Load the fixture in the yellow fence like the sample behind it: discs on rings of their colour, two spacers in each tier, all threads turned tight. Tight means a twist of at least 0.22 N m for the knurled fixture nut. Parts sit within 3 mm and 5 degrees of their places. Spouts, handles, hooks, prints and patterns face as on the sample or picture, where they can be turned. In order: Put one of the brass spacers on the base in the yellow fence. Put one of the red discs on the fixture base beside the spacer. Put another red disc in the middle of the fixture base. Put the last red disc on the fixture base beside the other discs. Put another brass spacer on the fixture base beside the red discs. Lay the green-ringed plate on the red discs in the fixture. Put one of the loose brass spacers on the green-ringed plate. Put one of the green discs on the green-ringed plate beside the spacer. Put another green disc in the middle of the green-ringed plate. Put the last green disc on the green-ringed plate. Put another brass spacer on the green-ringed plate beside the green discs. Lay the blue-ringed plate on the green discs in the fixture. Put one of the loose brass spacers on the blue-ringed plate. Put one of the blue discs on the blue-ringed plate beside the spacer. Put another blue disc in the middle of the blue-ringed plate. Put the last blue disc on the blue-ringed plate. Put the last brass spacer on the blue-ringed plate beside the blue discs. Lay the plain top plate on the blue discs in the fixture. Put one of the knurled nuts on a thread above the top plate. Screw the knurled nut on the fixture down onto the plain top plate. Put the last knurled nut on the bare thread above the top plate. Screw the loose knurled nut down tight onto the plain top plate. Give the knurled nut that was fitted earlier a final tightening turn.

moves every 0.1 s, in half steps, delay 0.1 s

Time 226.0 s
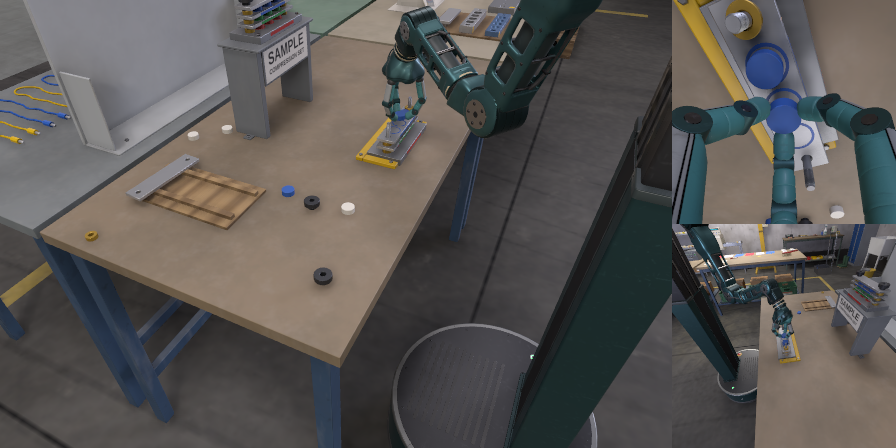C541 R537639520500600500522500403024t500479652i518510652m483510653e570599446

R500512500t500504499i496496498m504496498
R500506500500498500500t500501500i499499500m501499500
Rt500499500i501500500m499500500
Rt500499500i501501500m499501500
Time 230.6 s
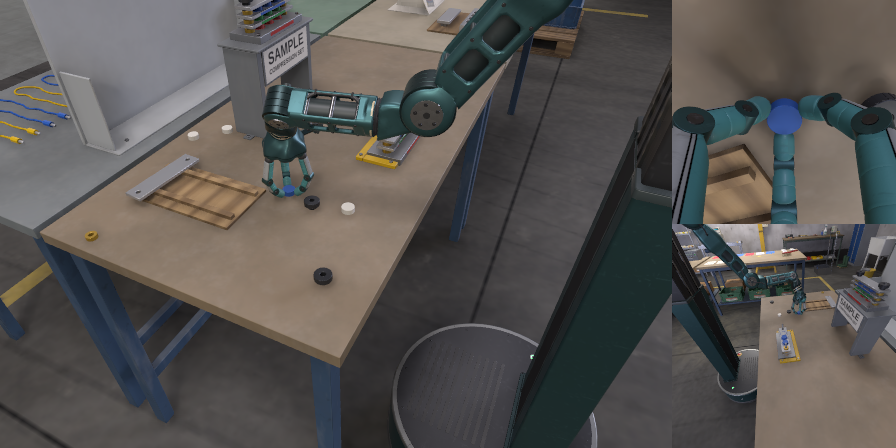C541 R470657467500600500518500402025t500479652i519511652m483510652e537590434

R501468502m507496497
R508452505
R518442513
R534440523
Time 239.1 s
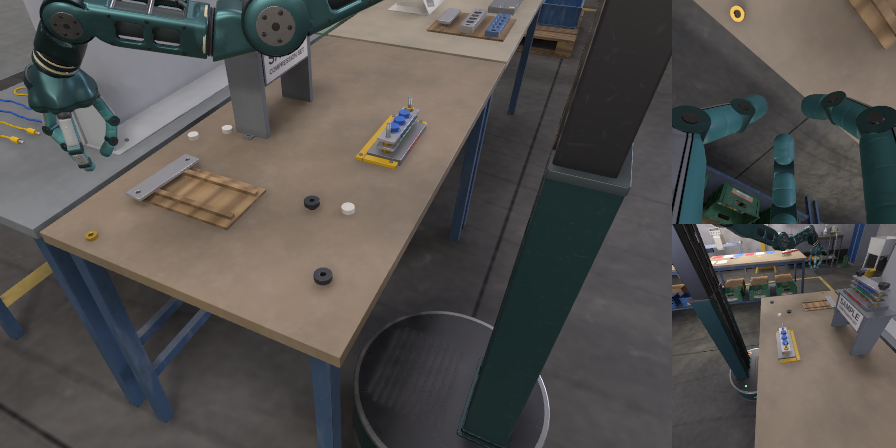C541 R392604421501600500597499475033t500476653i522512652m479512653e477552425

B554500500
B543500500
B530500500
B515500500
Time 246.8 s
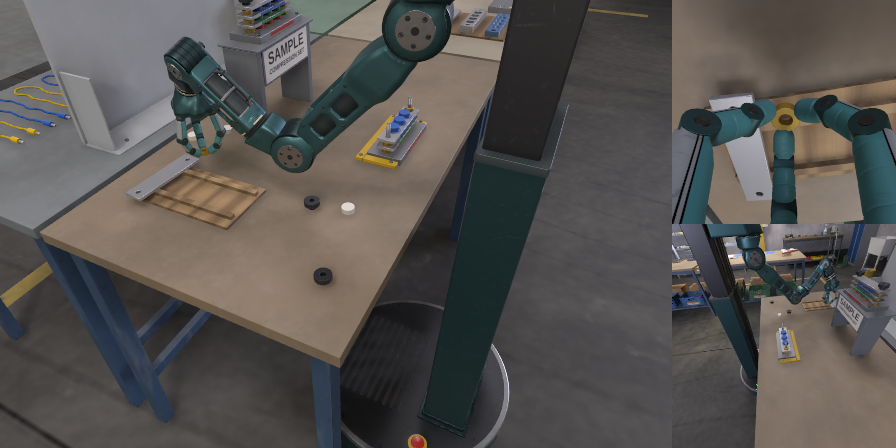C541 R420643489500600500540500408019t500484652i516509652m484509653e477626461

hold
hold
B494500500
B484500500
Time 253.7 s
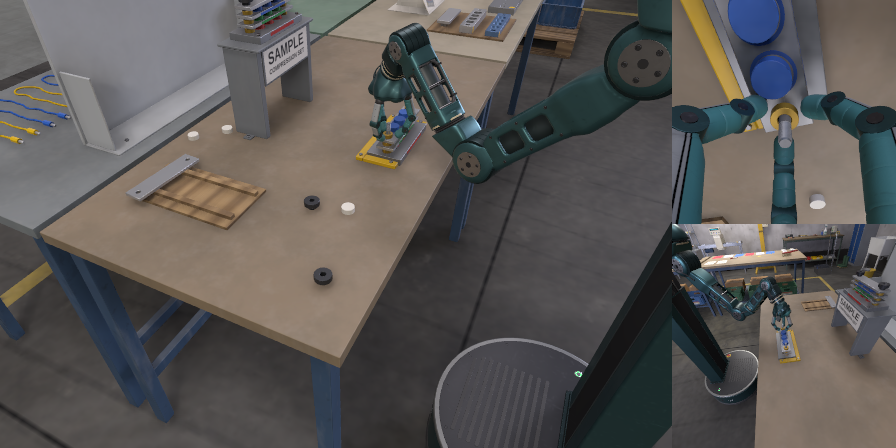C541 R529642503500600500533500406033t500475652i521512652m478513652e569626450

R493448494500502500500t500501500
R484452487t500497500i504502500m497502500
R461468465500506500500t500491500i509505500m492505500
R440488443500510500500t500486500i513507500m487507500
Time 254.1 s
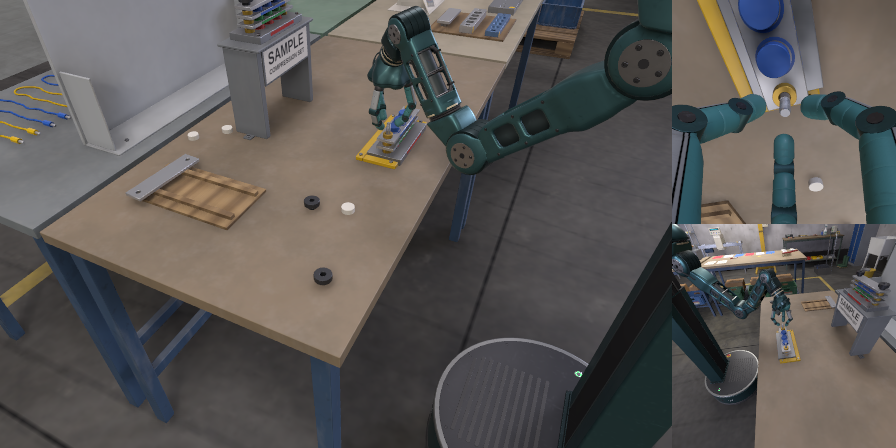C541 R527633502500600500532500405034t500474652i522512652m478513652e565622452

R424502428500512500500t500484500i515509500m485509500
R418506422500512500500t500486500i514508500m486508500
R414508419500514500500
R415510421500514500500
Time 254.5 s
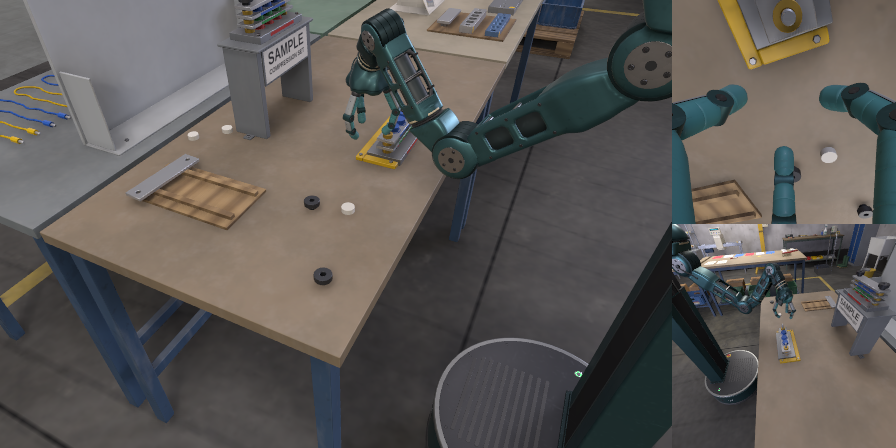C541 R513632489500600500525500403070t500456652i537521652m463521653e556620445

R415512421500514500500t500498500
R415512421500514500500
R415512421500514500500
R416514423500512500500
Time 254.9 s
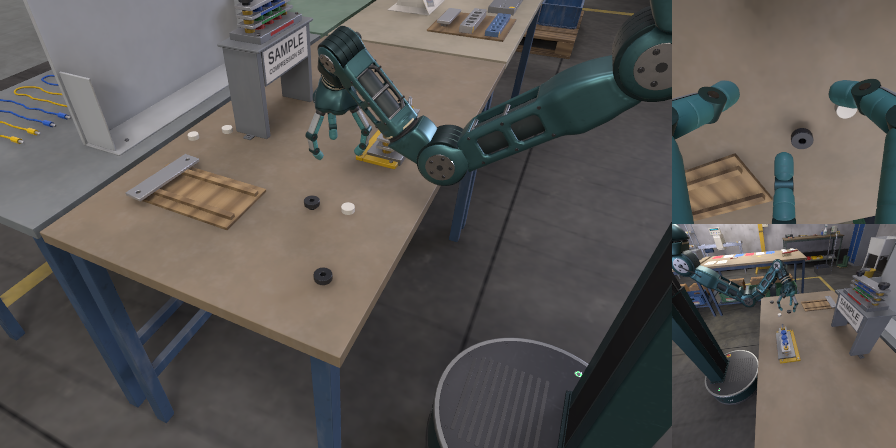C541 R496634472501600500515500401080t500452652i542524652m458524652e547616434

R416518423500512500500
R418518422499514503500
R420520423499514503500
R424522428501512502500
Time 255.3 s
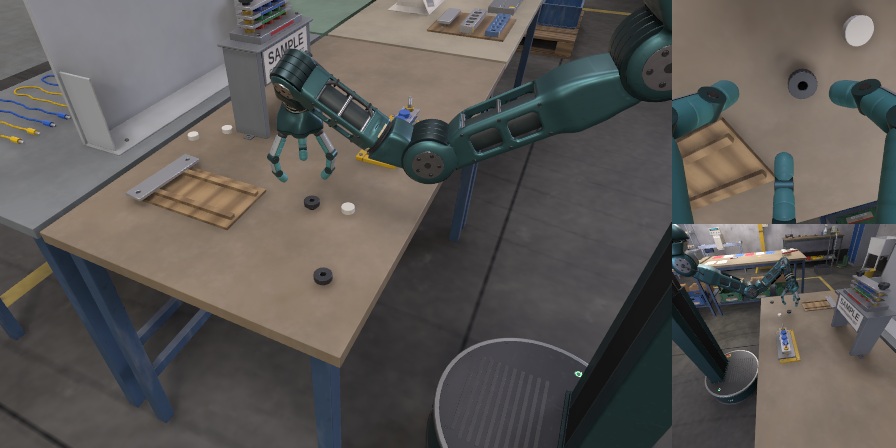C541 R478638456501600500505500400080t500452652i542524652m458524652e537608425

R440522443500508500500
R461520463500506500500
R480514482
hold
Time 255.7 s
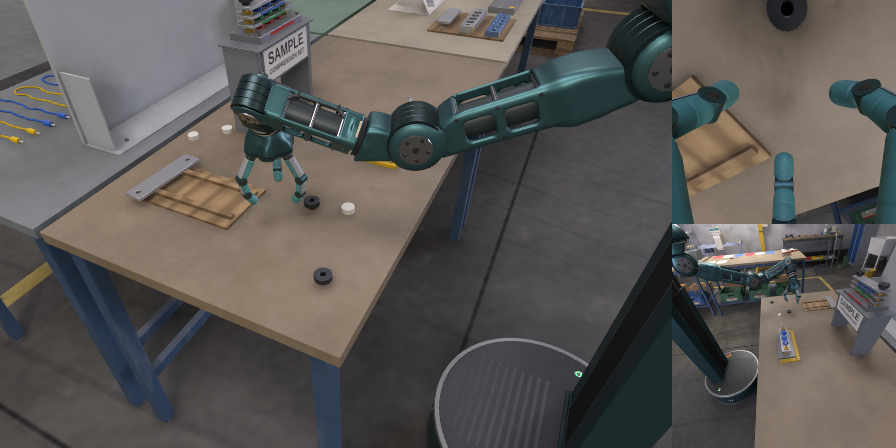C541 R466642444501600500499501400080t500452652i542524652m458524652e530596419

hold
hold
hold
hold
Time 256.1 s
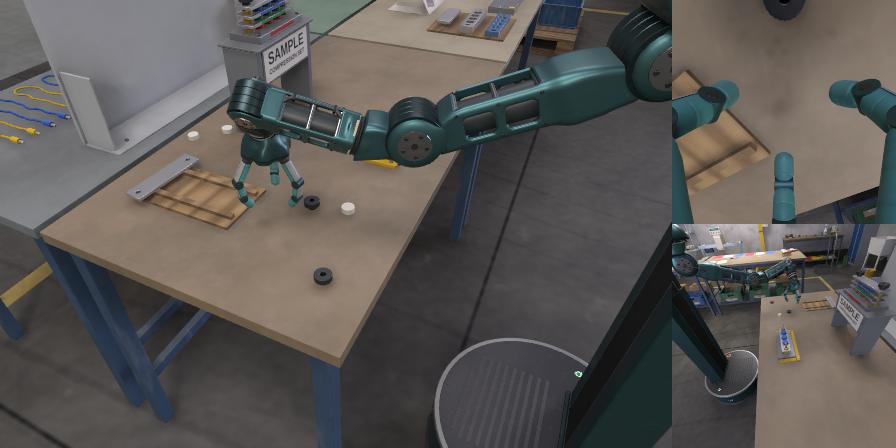C541 R465643443501600500498500400080t500452652i542524652m458524652e529595418

B503500500
B510500500
B522500500
B534500500
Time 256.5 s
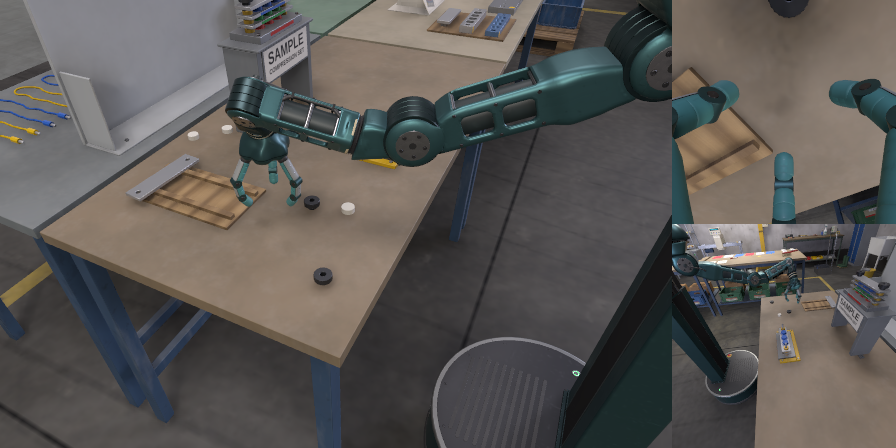C541 R463642444500600501498501400080t500452652i542524652m458524652e528595419

B546500500
B554500499
B561500499
B566500499
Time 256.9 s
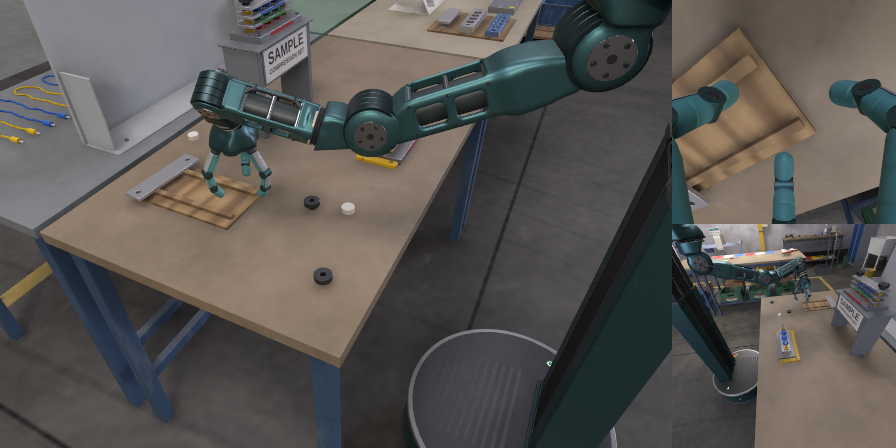C541 R446643453501600501498501400080t500452652i542524652m458524652e513595427

B570500500
B570500499
B568500499
B564500499
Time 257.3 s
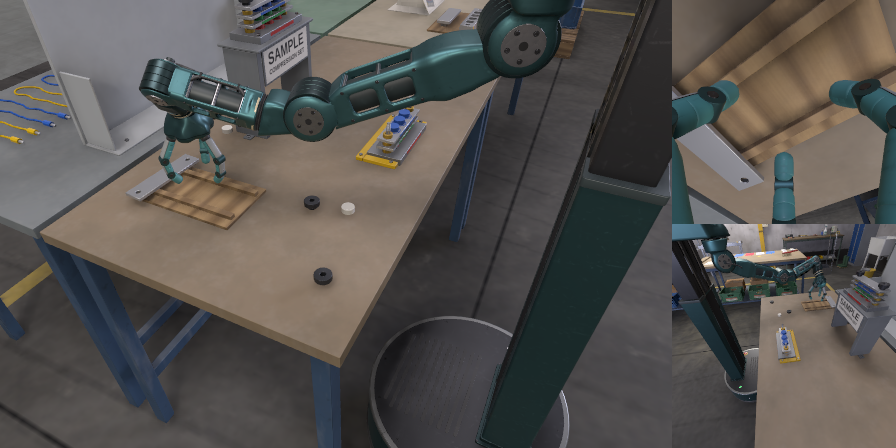C541 R420643467501600500498500400080t500452652i542524652m458524652e488595440

B559500500
B552500500
B542500500
B531500500
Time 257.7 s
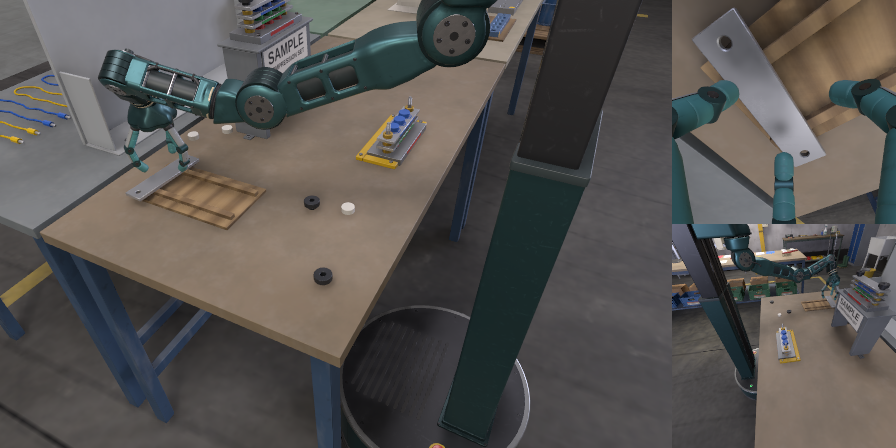C541 R399643478501600500498500400080t500452652i542524652m458524652e466595451

B519500500
B508500500
hold
hold
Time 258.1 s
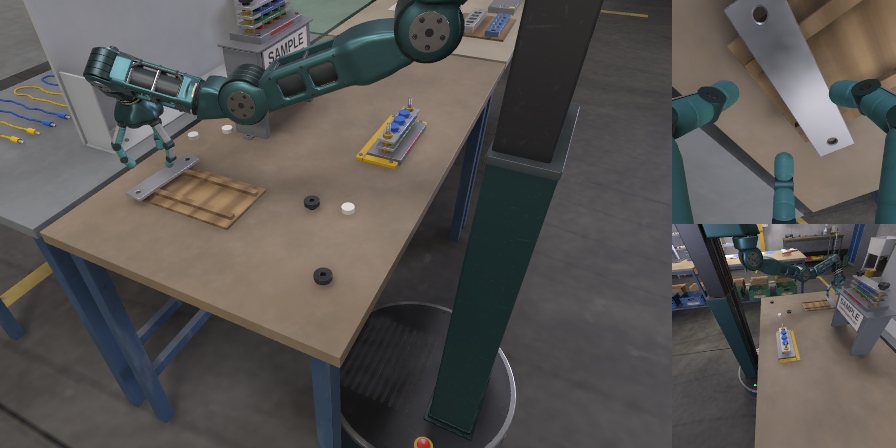C541 R393643481501600500498500400080t500452652i542524652m458524652e458595456

hold
hold
hold
hold
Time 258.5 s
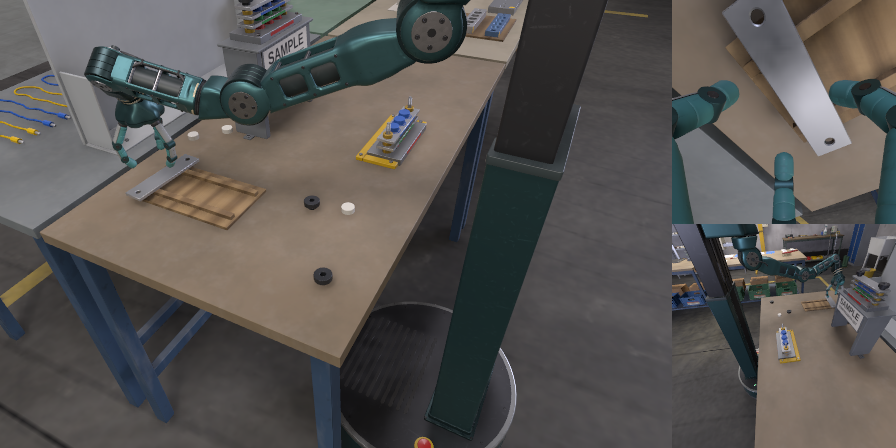C541 R394643481501600500498500400080t500452652i542524652m458524652e458595455

hold
R501510497
R500524496
R502536493
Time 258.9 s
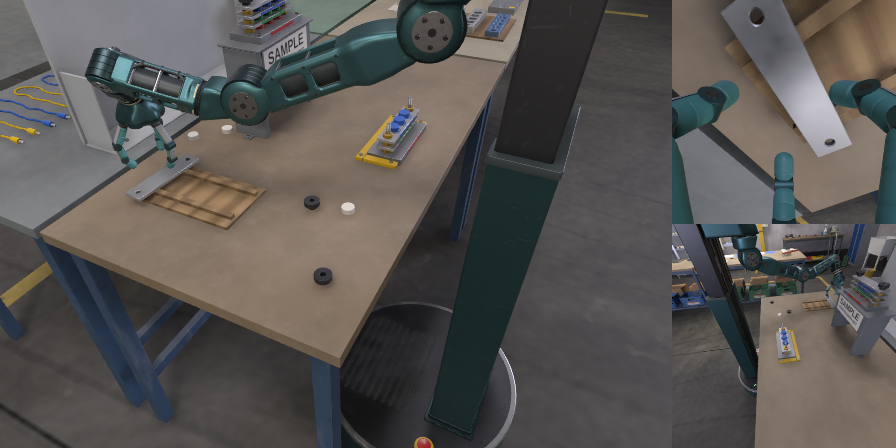C541 R394644481501600500498500400080t500452652i542524652m458524652e458595455

R502536493t500503500i498499500m502499500
R500532496t500505500i496498500m504498500
R500522500
R500512500t500505500i496498500m504497500
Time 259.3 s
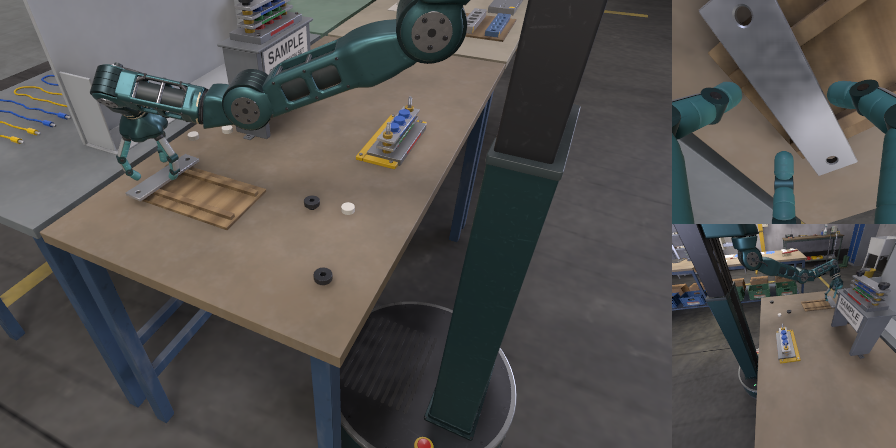C541 R394651480501600500498500400075t500455652i540523652m460523652e459597455

Rt500505500i496498500m504497500
Rt500505500i500500501m504497500
Rt500505500i501500500m504497500
Rt500505500m504497500
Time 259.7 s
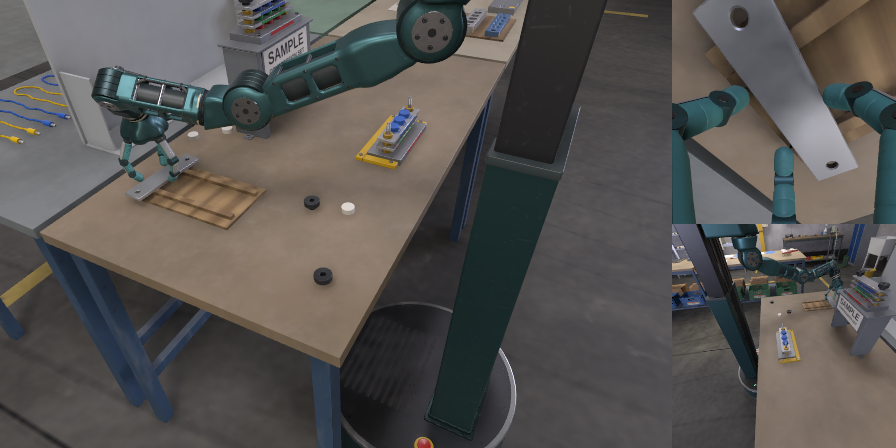C541 R394652479501600500498500400066t500461652i538522653m465520653e459597455

R500502500t500505500m505497500
R500504500t500505500m505497500
R500508500t500505500m504497500
R500508500t500505500m504497500
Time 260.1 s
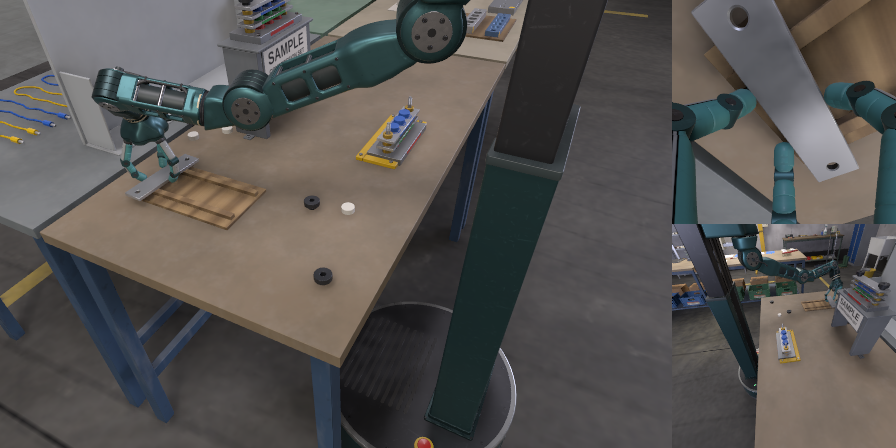C541 R394652480501600500498501400058t500467652i539522652m470517653e459597455

R502510499t500502499i497498500m503498499
R502508499t500507497i489494498m510494496
R502506499t500512495i481489495m516491493
Rt500514495i479488494m517490492
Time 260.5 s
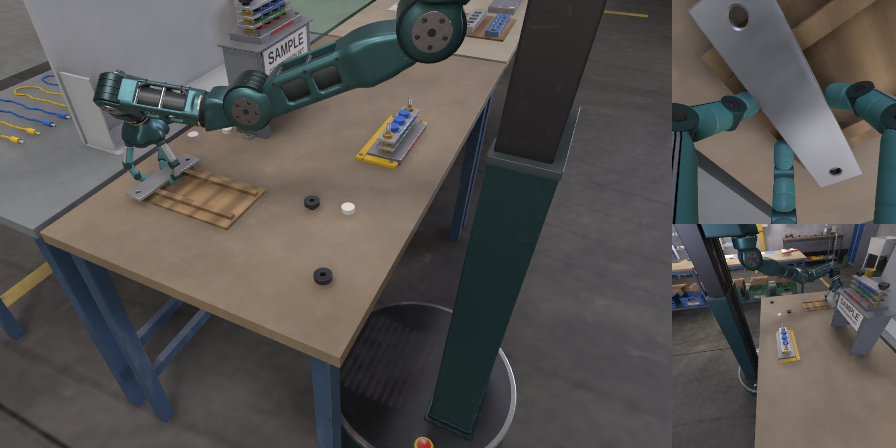C541 R394654480501600500498500400052t500470651i538522652m475515651e459598455

hold
Rm513492494
Rt500509497
R500498500
R500490500
R500480500
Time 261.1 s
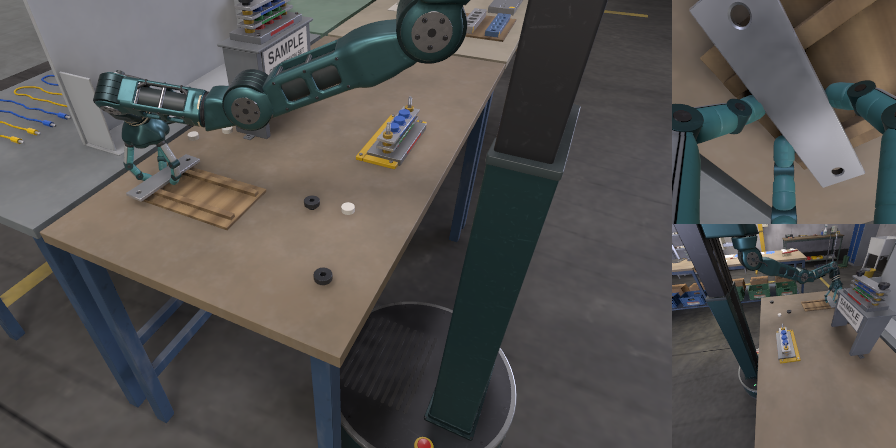C541 R394654480501600500498500400046t500475650i539522652m479512650e459597455

R498474501
R500472500
R500478500
hold
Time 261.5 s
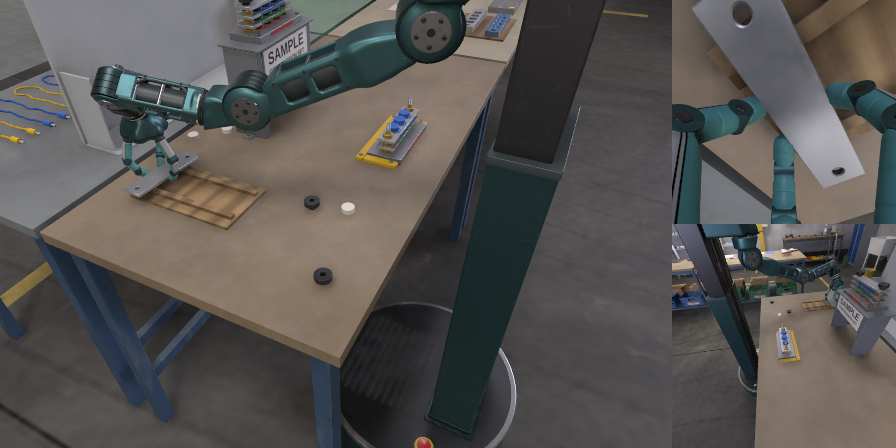C541 R394651480501600500498500400045t500476650i539523652m480512650e459598455

R500492500
hold
hold
R502490499
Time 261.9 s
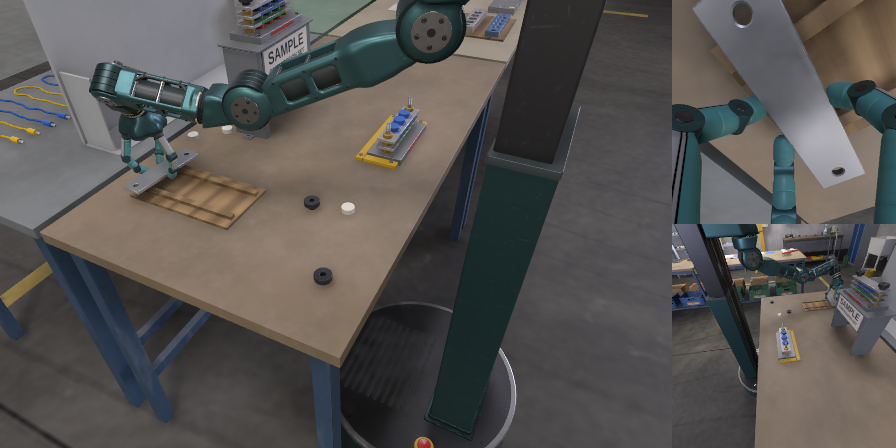C541 R394649480501600501498501400045t500476650i539523652m480512650e459597455

R502482499e500488500
R502472499e500476500
R502464499e501464502
R502458499e501460502
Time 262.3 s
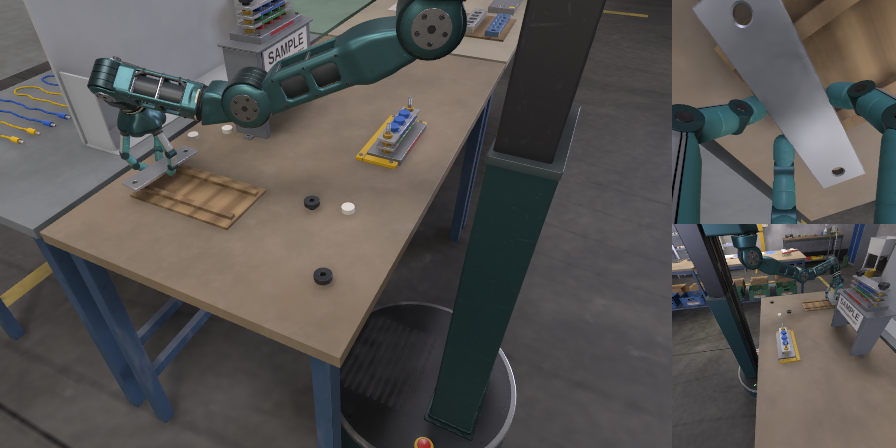C541 R394646480500600501498501400045t500476650i539523652m480512650e459595455

R500448500e498456501
R501448502e498458501
R501452502e501460502
R502460499e501462502
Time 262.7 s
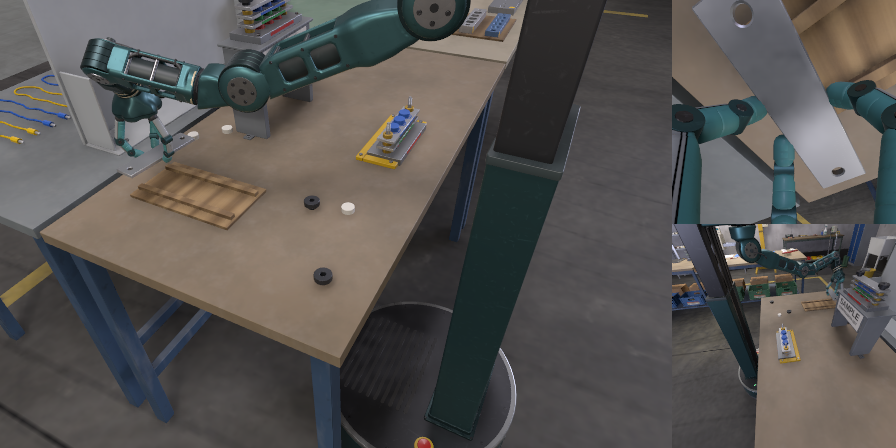C541 R394637480500600501498501400045t500476650i539523652m480512650e459587455

R502462499e500462500
R502458499e500462500
R502460499e500462500
R500460500e500460500
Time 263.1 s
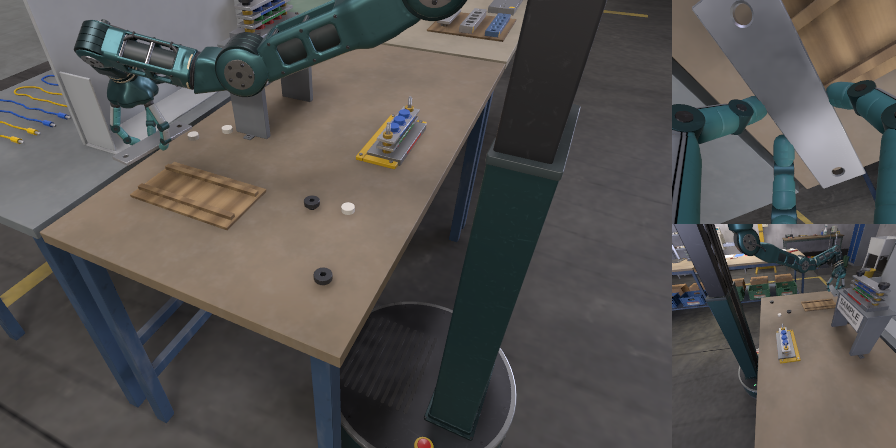C541 R394630480501600501498501400045t500476650i539523652m480512650e459580455

R502460499e500462500
R500460500e500462500
R502464499e500464500
R502462499e500462500
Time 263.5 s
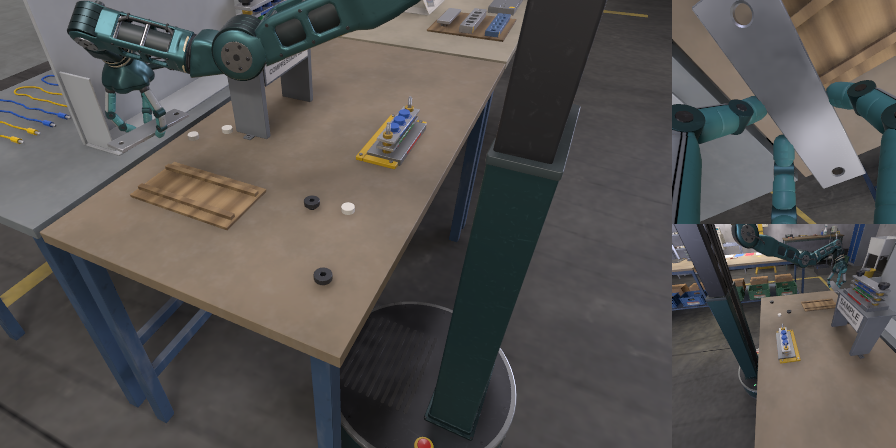C541 R394622480500600501498501400045t500476650i539523652m480512650e459572455

R502458499e500460500
R500456500e500458500
R502458499e500460500
R502458499e500460500
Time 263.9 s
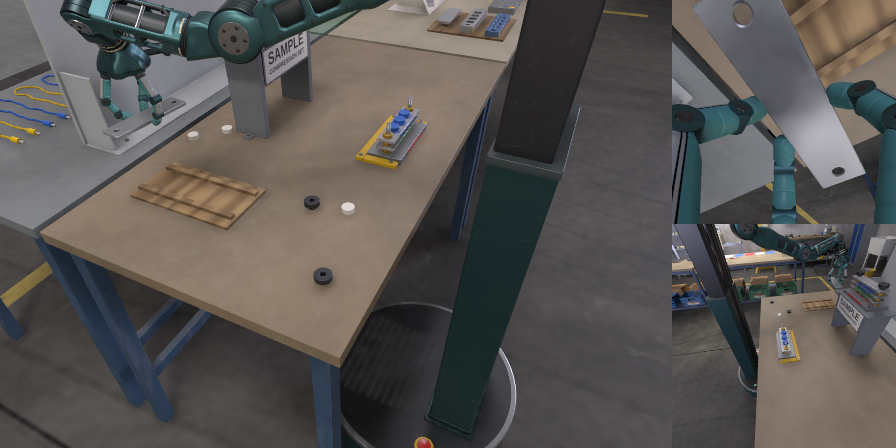C541 R394615480500600501498501400045t500476650i539523652m480512650e459565455

R502458499e500460500
R500458500e500460500
R500460500e501462502
R503462501e501464502
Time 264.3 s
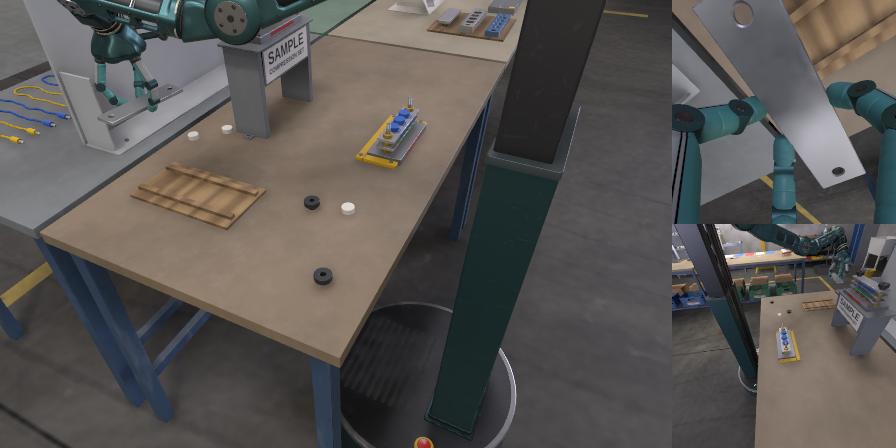C541 R394607479500600501498501400045t500476650i539523652m480512650e459557455

R503460501e501462502
R502458499e500460500
R500458500e500460500
R502462499e500462500
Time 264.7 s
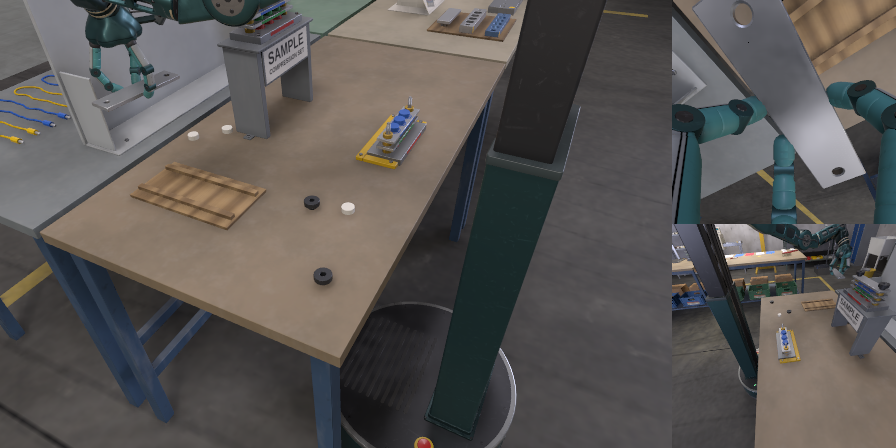C541 R394599480500600501498501400045t500476650i539523652m480512650e459549455

R502460499e500460500
R502458499e500458500
R500456500e500458500
R502458499e500460500
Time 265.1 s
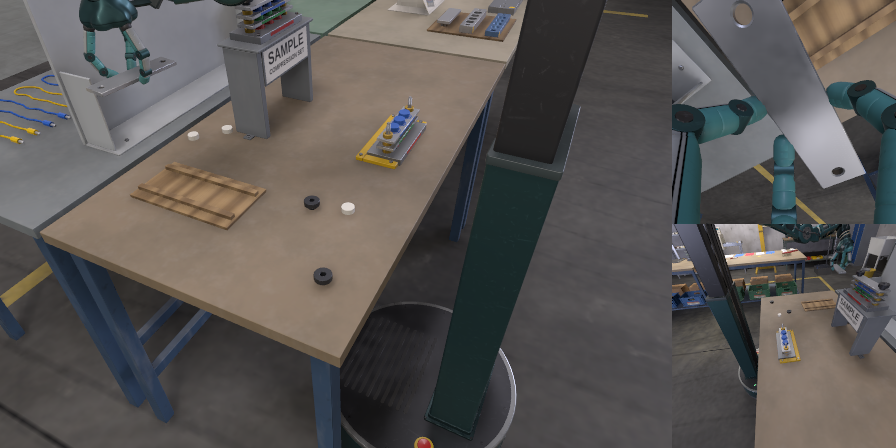C541 R394592480500600501498501400045t500476650i539523652m480512650e459542455

R502460499e500460500
R502464499e500462500
R502472499e501466502
R502482499e501478502
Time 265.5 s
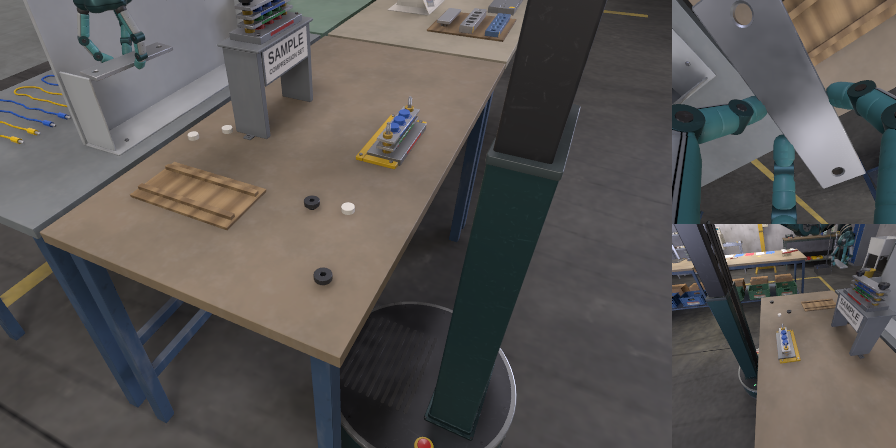C541 R394585480500600501498501400045t500476650i539523652m480512650e459534455

Re503490501
hold
hold
hold
B499500500
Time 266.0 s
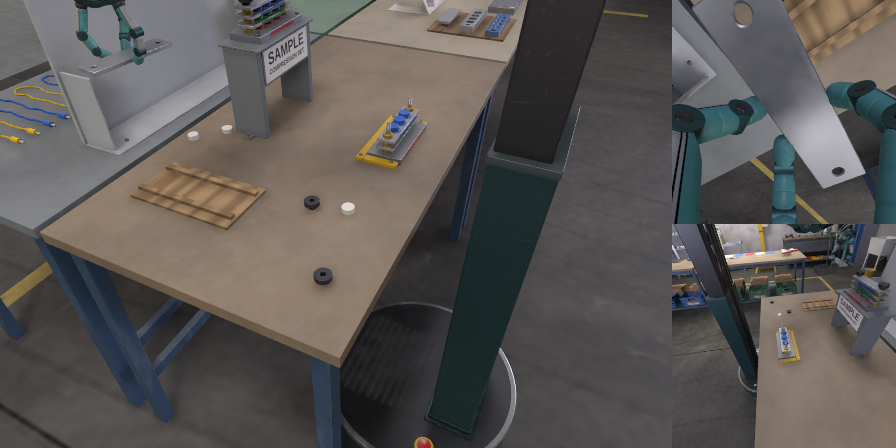C541 R394583479500600501498501400045t500476650i539523652m480512650e459531455

B492500500
B478500500
B462500501
B450500501
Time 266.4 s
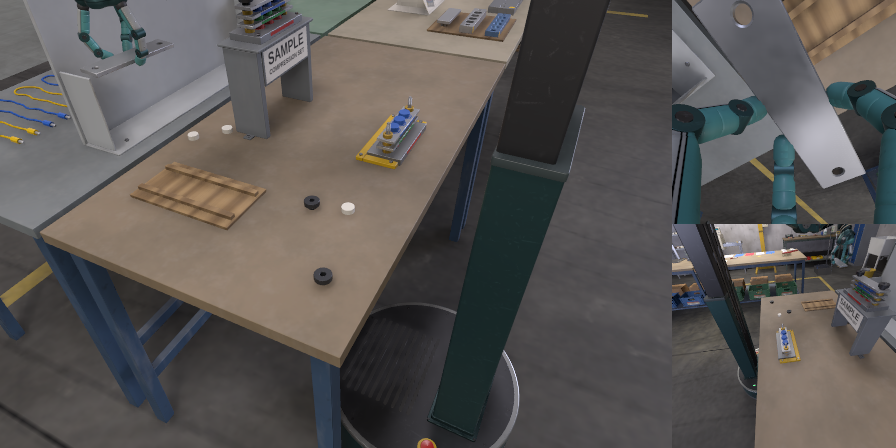C541 R396584479501600500498500400045t500476650i539523652m480512650e462531453

B444500501
B444500501
B451500501
B463500501
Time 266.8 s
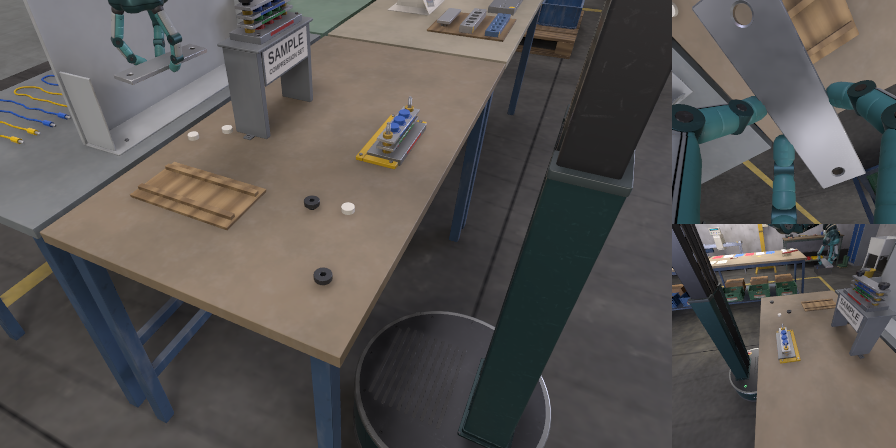C541 R417582467500600501498501400045t500476650i539523652m480512650e481531443

B480500500
hold
R491502505
hold
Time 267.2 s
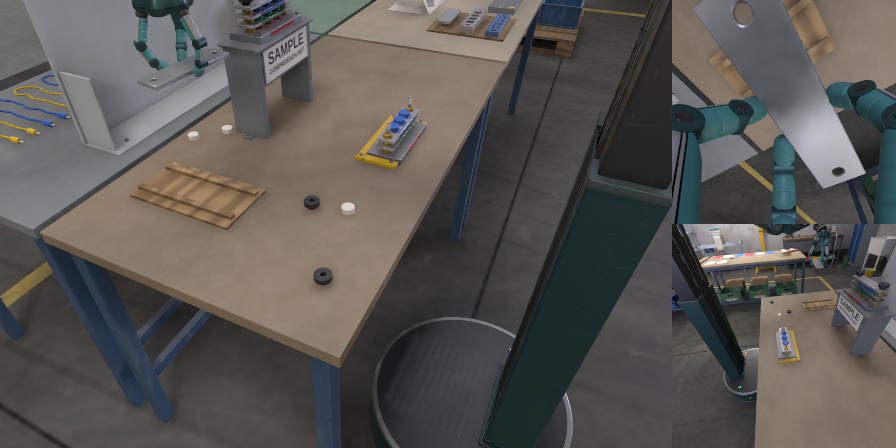C541 R426582462500600501498501400045t500476650i539523653m480512650e491531438

hold
hold
R510492498
R520492508
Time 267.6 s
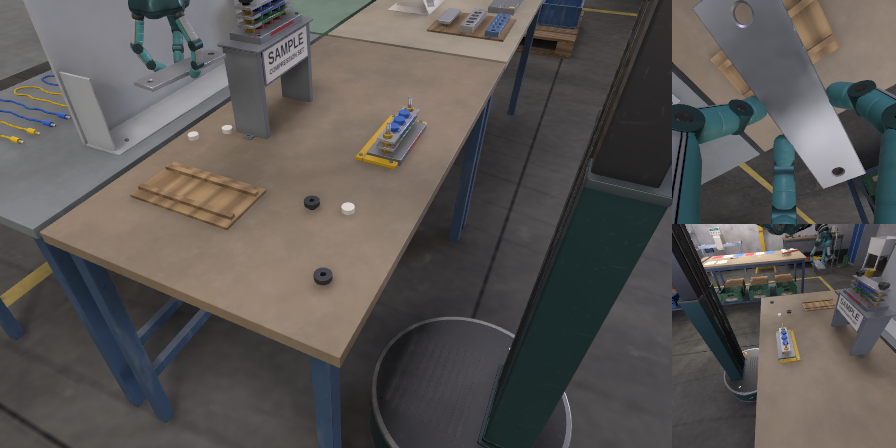C541 R425583463501600500498500400045t500476650i539523653m480512650e490531438

R536496521
R561502537
R585510545500498500500
R600514550
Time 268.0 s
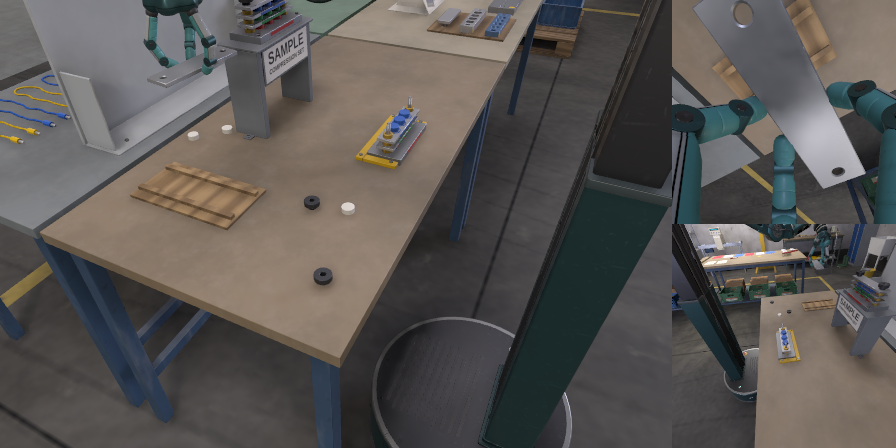C541 R431583467500600501498501400045t500476650i539523653m480512650e495540440

R602514550500498500500
R600516550500498500500
R598520551
R594524552499498498500
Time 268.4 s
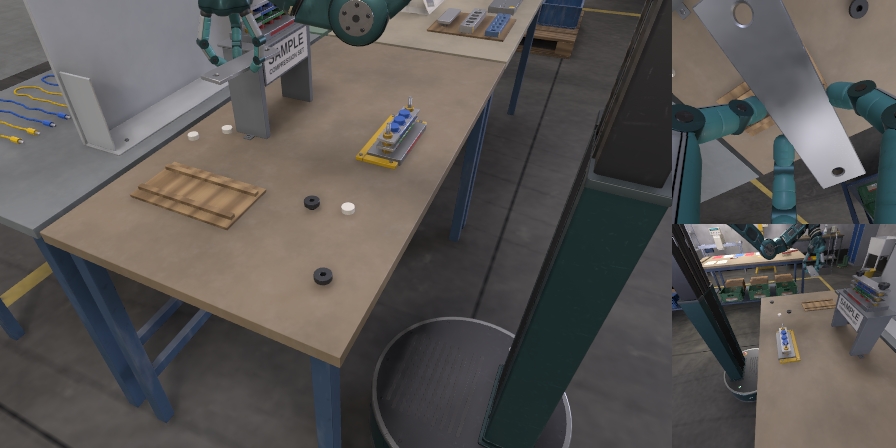C541 R452587477500600501500501400045t500476650i539523653m480512650e510557444

R594524552499498498500
R595524550
R597526549500498500500
R597528549
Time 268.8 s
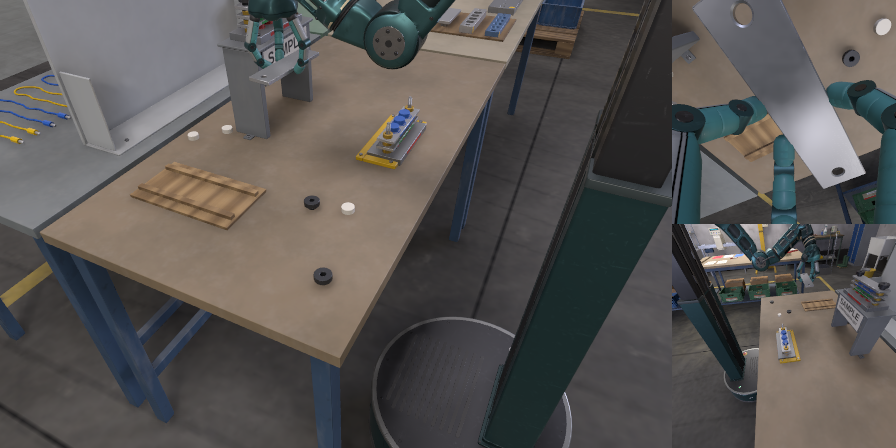C541 R472593488500600500501500400045t500476650i539523653m480512650e525567448

R597530549
R595532550501498497500
R593532549
R593534549500498500500
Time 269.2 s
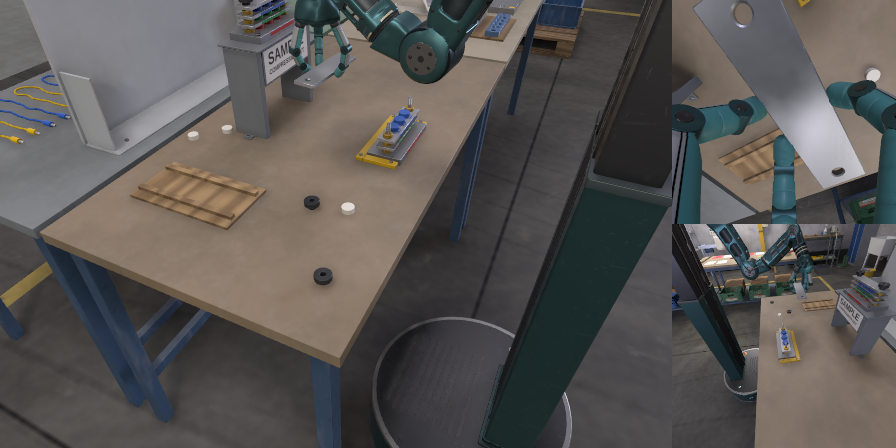C541 R492600498500600500502500400045t500476650i539523653m480512649e540574448

R593536549500498500500
R595540548
R592542547501498497500
R590548546
